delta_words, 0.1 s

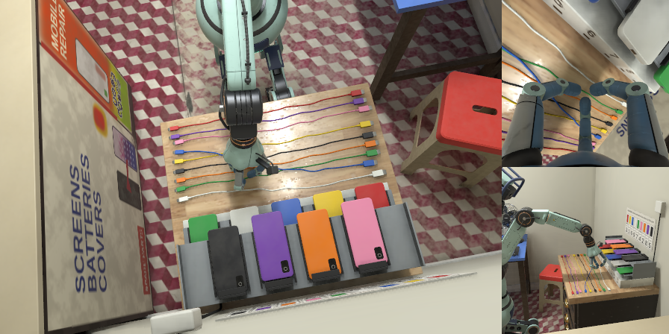R -91 992 258, -7 93 -35, -95 -18 -27, 15, tips 0 -16 133, 14 8 133, -14 8 133. Base. Camera 1054, -7 96 28, 100 7 0

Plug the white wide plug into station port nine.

R right 25 down 2 away 3 tipaway 1 ccw 9 open 1t500500500i500500500m500500500 B500500500
